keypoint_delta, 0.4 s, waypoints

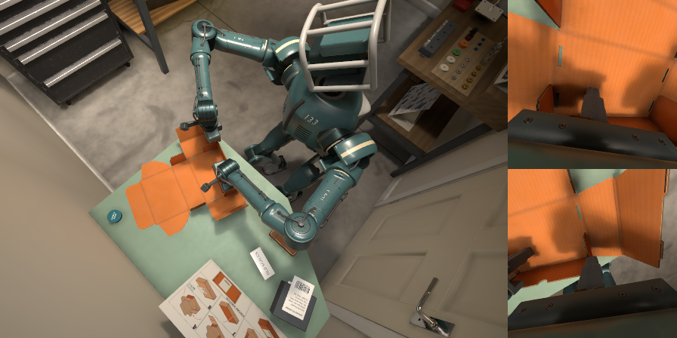R -100 900 446, -1 100 0, -43 0 90, 0. L -59 966 293, -18 98 11, -40 -18 90, 0. Base. Camera 981, 8 94 34, 100 -8 0

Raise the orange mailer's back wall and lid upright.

R498505499502501496499501504 L522523492462483518465491511 B500500500
